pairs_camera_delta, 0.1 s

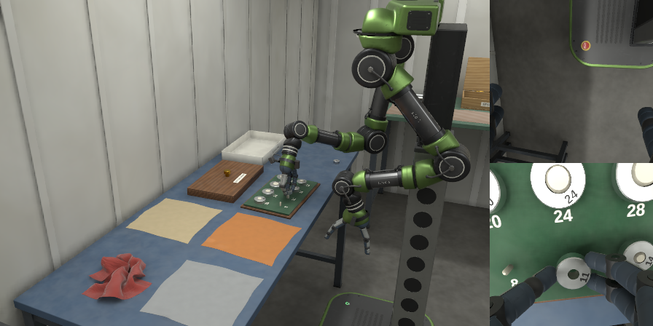R 170 106 1797, 3 91 41, 48 -37 80, 25, tips 0 -21 145, 12 21 146, -12 21 146. L 371 286 1639, -14 86 50, 87 35 -36, 126, tips 0 75 145, 12 -74 147, -12 -74 147. Base. Camera 1690, -1 -93 -38

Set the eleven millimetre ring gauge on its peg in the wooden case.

R: position x=+1 y=+4 z=+2 rotation rx=+0.0 ry=-0.2 rz=+0.4 grip=-15 thumb thumb_x=+0 thumb_y=+10 thumb_z=-3 index index_x=+0 index_y=-10 index_z=-3 middle middle_x=+0 middle_y=-10 middle_z=-3 | L: position x=+0 y=+0 z=+0 rotation rx=-0.1 ry=+0.0 rz=+0.0 | base forward=+0 left=+0 turn_left=+0.0
